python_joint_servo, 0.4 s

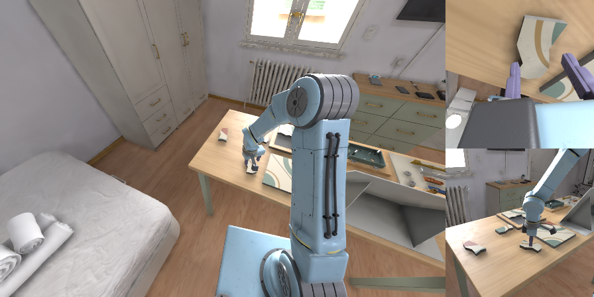R joints -14 35 11 116 -21 34 -8, 480 171 43, 0 0 -100, 53 -85 0, 57. Torso joints 534. Base. Camera 16 200 659, 65 14 -75, 21 -98 0
arm.servo_j([-0.244, 0.608, 0.184, 2.029, -0.359, 0.601, -0.141])
arm.gripper.move(0.057)
torso.move(0.534)
base.move(0.000, 0.000, 0.000)

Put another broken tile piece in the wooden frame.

arm.servo_j([-0.258, 0.644, 0.165, 2.035, -0.363, 0.553, -0.115])
arm.gripper.move(0.017)
